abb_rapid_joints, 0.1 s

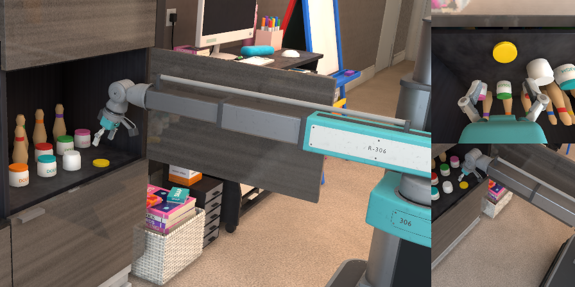R joints 87 224 224 0 -69 0, 105 -997 593, 2 -36 -93, 100 6 0, 70. Torso joints 275. Camera 1506 138 1207, -84 -44 -31, -48 87 8
MoveAbsJ [86.9,223.8,223.8,0.0,-68.6,-0.1], vmax, fine, tool0;
g_MoveTo 69.8;
Set_torso [274.5];

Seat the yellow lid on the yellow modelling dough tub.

MoveAbsJ [86.6,224.2,224.2,0.0,-68.7,0.1], vmax, fine, tool0;
Set_torso [275.5];
